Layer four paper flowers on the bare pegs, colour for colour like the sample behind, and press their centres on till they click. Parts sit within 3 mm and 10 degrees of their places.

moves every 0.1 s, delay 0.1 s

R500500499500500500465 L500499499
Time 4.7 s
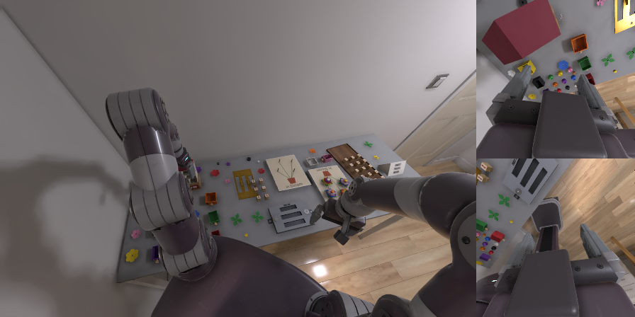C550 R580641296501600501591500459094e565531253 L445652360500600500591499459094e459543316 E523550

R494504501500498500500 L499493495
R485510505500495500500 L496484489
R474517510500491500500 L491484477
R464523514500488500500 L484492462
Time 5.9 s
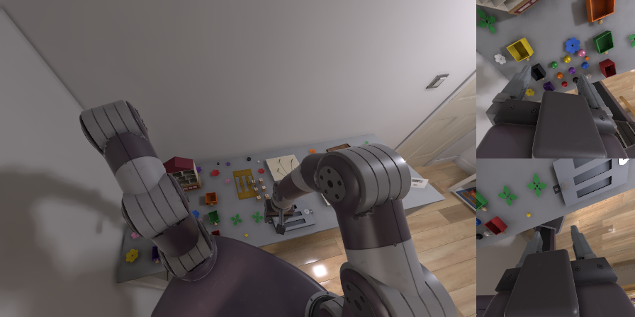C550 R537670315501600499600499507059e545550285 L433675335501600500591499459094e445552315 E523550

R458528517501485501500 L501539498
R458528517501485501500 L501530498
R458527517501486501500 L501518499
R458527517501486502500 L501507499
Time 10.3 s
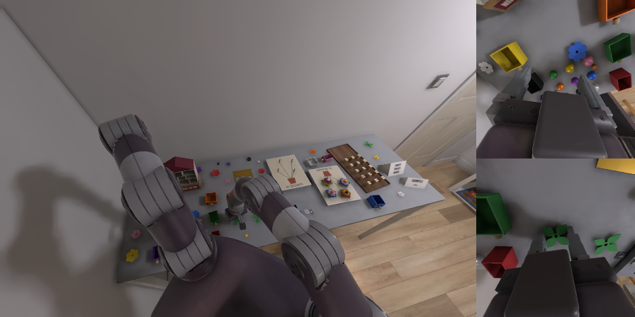C550 R503713331500600500587500549044e520595302 L433689334500600500591500459094e441563322 E523550

R502473498 L525499506
R507460498 L538498509e527500510
R515454497 L546498510
R530461495 L551499510
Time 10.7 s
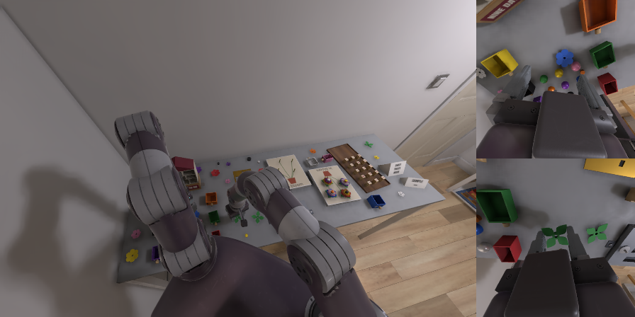C550 R506698330500600500587500549044e524580299 L448689338500600500591500459094e452562327 E523550

R543474493 L551499510
R550486492 L551499510
R554493492500500500500 L550498510
R555497491 L547497509
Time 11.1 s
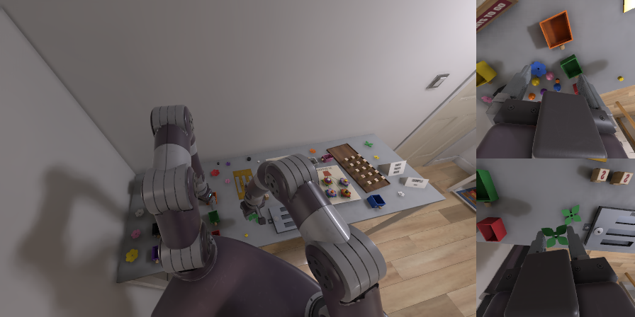C550 R526690327499600500587500549044e536570299 L470689341500600500591500459094e470562334 E523550

R555498491 L544497508
R554498491 L536497506501500499500
R555498490 L526497504
R555497491 L514497503
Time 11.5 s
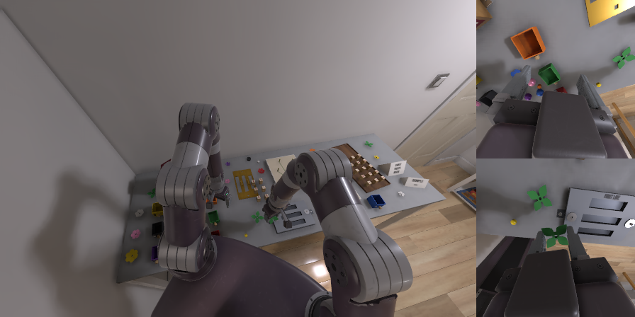C550 R549690323499600501587501549044e552567300 L484689343500600500591500459094e482562334 E523550

R554498491 Le500503479
R551498492 L501498501e497503480
R546498493 Le497503481
R538499493 Le497503481
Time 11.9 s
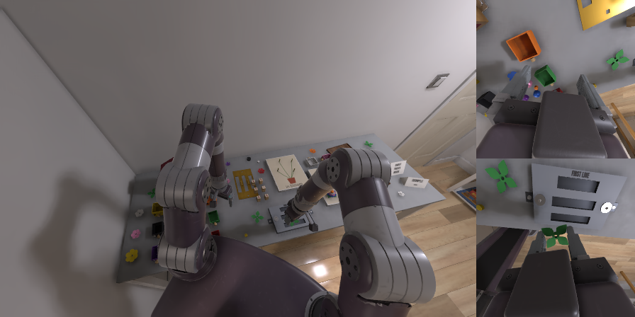C550 R571689320499600500587500549044e568566298 L486689344500600500591500459094e483562333 E523550

R528499494 Le498503482
R515499497 Le497503482
R505499499 Le497503482
R501499499 Le497503482
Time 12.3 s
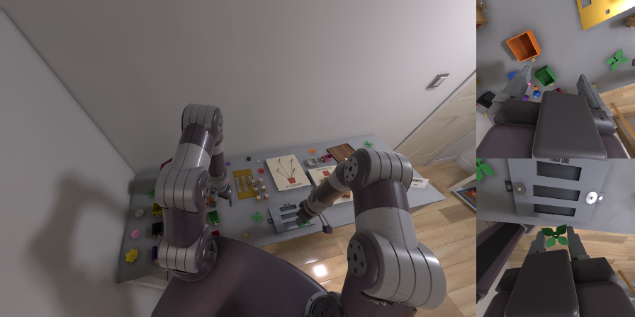C550 R578689319500600500587500549044e573566297 L486689344500600500591500459094e483562333 E523550

Le497503482
hold
hold
hold
B502500505
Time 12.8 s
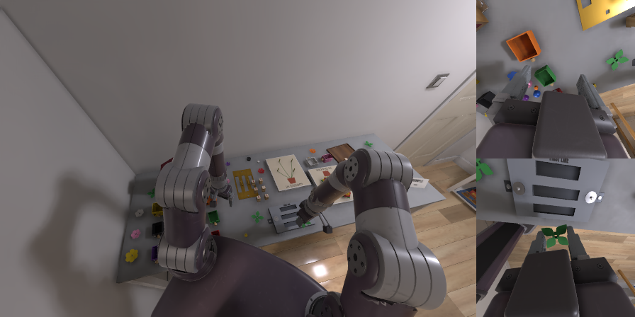C550 R579689319500600500587500549044e573565297 L486689344500600500591500459094e483562333 E523550

B505500515
B508500526
B511500536
B514499545
